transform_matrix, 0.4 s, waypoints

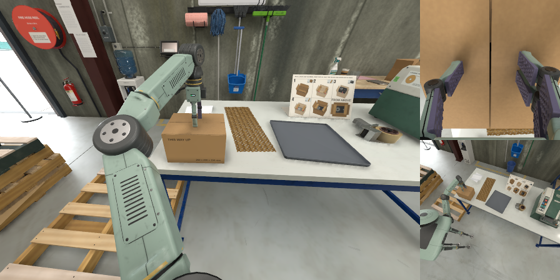R 808 -74 173, 0 0 -100, 97 -23 0, 70. Base. Head -12 35. Camera 242 -18 455, 80 -17 -57, -21 -98 0
matrix: 0.232 0.973 0.002 0.808 0.973 -0.232 -0.003 -0.074 -0.003 0.003 -1.000 0.173; gripper: 0.070
base: 0.000 0.000 0.000
head: -0.208 0.610

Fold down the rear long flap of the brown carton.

matrix: 0.233 0.972 0.019 0.809 0.973 -0.232 -0.007 -0.075 -0.002 0.020 -1.000 0.181
head: -0.209 0.610
